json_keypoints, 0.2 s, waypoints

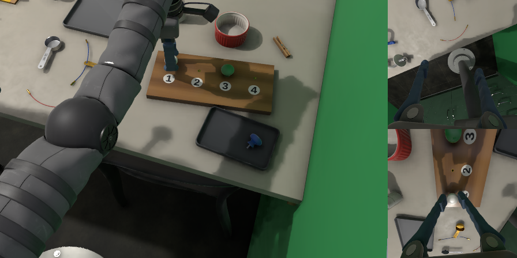R 722 -117 50, 0 0 -100, -85 -53 0, 30. L 414 110 198, 0 0 -100, -33 -94 0, 124. Camera 275 -446 710, 41 24 -88, 51 -86 0
{"right": {"points": [721.8, -116.9, 170.1, 743.5, -103.7, 50.2, 700.7, -130.3, 50.1]}, "left": {"points": [414.4, 110.2, 318.4, 390.8, 42.2, 198.4, 438.1, 178.2, 198.4]}}

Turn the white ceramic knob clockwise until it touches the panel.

{"right": {"points": [721.5, -116.4, 170.1, 744.5, -116.1, 50.1, 699.0, -117.2, 50.1]}, "left": {"points": [414.6, 110.2, 318.3, 390.9, 42.2, 198.4, 438.3, 178.2, 198.3]}}
